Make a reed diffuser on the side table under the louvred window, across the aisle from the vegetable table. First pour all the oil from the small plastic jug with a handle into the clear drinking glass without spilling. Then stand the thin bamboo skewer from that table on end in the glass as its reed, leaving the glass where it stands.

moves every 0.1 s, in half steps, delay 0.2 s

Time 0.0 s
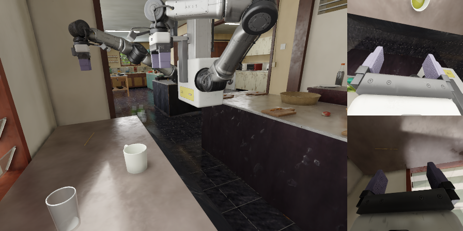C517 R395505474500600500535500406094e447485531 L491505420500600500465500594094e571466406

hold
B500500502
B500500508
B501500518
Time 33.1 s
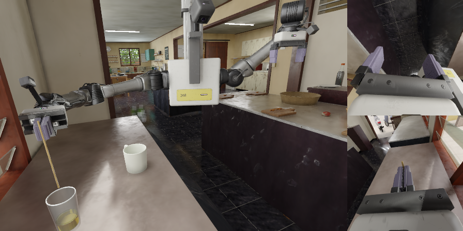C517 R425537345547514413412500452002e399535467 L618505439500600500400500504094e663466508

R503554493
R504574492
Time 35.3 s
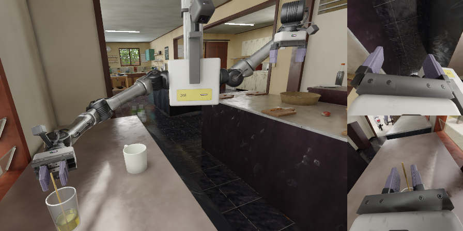C517 R426568342548514413412500452030e408555464 L618505439500600500400500504094e663466508

R498498501
R496490508
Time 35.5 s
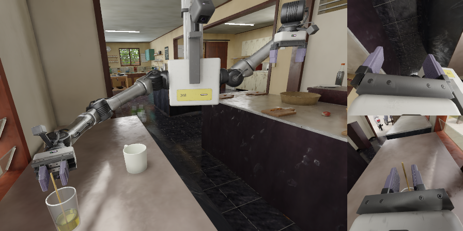C517 R426568342548514413412500452030e407555464 L618505439500600500400500504094e663466508

R489478520
R478456538e455464537
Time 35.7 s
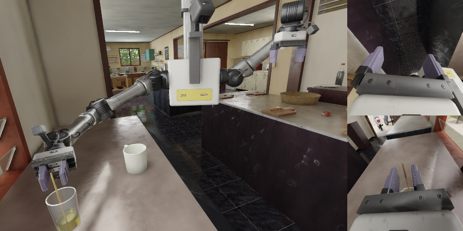C517 R426568343548514413412500452030e407555464 L618505439500600500400500504094e663466508

R468438555
R463428563
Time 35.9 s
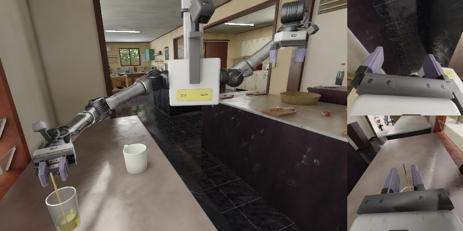C517 R424562348547513413412500452030e403552468 L618505439500600500400500504094e663466508

R465430561
R475446547
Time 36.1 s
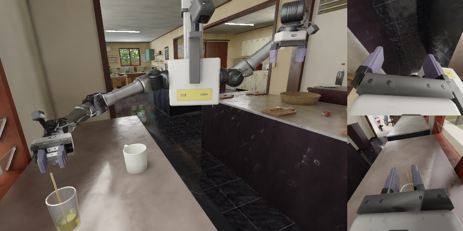C517 R421557353547514413412500452030e396546474 L618505439500600500400500504094e663466508

R485466530
R495484513
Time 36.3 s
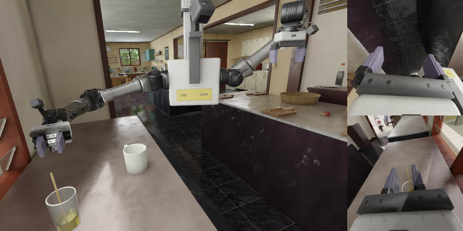C517 R417550359547514413412500452030e392542480 L618505440500600500400500504094e663466508

hold
hold
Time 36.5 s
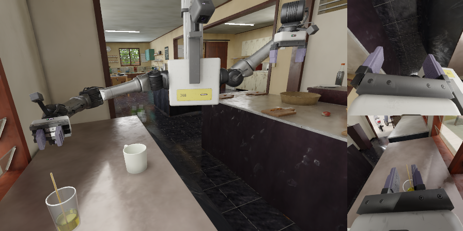C517 R417548360547514413412500452030e391541482 L618505440500600500400500504094e663466508

hold
hold
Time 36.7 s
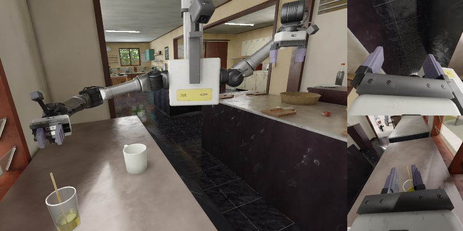C517 R417548360548514413412500452030e391541482 L618505439500600500400500504094e663466508

hold
hold
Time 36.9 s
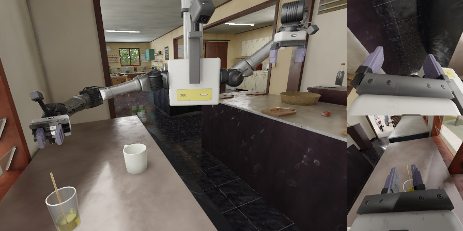C517 R417548360548514413412500452030e391541482 L618505439500600500400500504094e663466508

hold
hold
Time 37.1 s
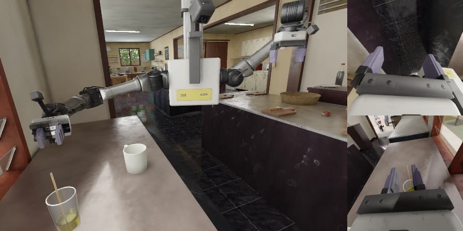C517 R417548360548514413412500452030e391541482 L618505439500600500400500504094e663466508

hold
hold
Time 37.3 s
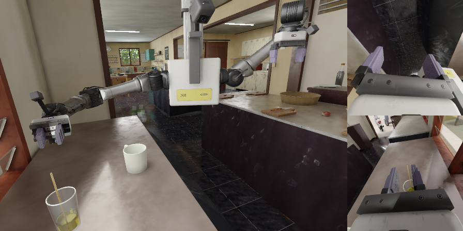C517 R417548360548514413412500452030e391541482 L618505439500600500400500504094e663466508

hold
hold
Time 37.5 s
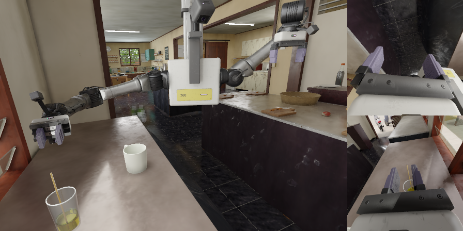C517 R417548360548514413412500452030e391541482 L618505439500600500400500504094e663466508

hold
hold
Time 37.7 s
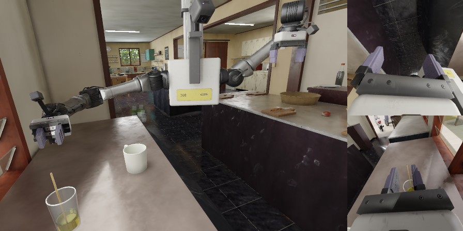C517 R417548360548514413412500452030e391541482 L618505439500600500400500504094e663466508

hold
hold
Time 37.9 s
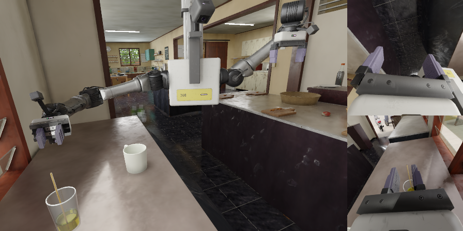C517 R417548360548514413412500452030e391541482 L618505439500600500400500504094e663466508

done
